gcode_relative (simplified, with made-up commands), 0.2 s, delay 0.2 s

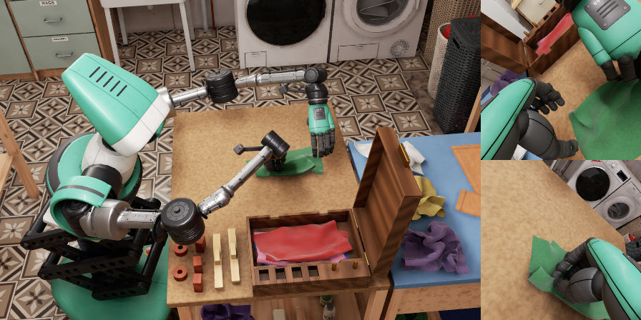R 582 113 32, 3 1 -100, -22 98 0, 0, tips 14 46 123, 22 56 125, 3 47 124, -12 47 122, -28 49 110. L 720 179 82, 5 1 -100, -22 98 0, 56, tips 15 -11 125, 21 -82 125, 4 -82 125, -12 -83 122, -27 -85 109. Base. Camera 746 -1007 1171, -16 70 -70, 98 18 -4

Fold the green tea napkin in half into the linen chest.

T2 G91 G1 X-2.0 Y-5.4 Z-3.1 A2.1 B1.0 C1.3 S43.1
T2 M100 (thumb) 0.1 -2.1 -1.0
T2 M100 (index) 0.0 1.1 0.0
T2 M100 (middle) 0.0 -0.3 0.0
T2 M100 (ring) 0.0 1.1 0.0
T2 M100 (little) 0.1 2.4 0.1
